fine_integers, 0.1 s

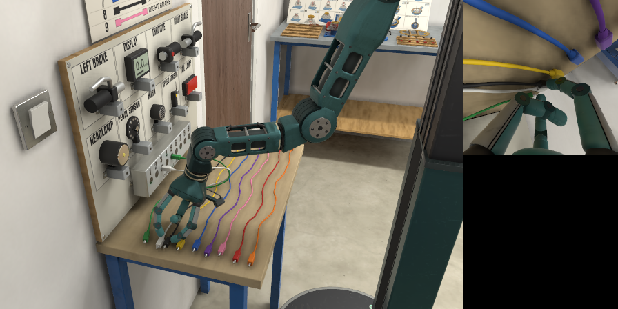R 488 263 839, 23 64 -73, -20 77 61, 30, tips 0 30 106, 17 10 152, -18 10 152. Base. Camera 116 970 1511, 25 -83 -50, -96 -29 0
48825,26261,83919,-1601,26746,9681,3021,0,2983,10601,1743,1006,15190,-1755,1013,15192,0,0,0

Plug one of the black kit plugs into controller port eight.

48664,26167,83759,-1555,26830,9701,2977,0,2973,10607,1645,1007,15291,-1740,1020,15197,8,0,0
